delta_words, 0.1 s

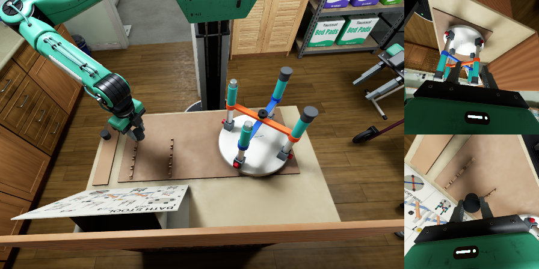R -267 581 393, -1 100 -1, 50 1 87, 37. L 469 451 440, -63 76 -14, 21 0 -98, 50. Base. Camera 766, -5 84 54, 100 5 0

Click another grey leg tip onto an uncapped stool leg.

R right 62 up 34 near 10 cw 1 close 10 L right 0 B500500500
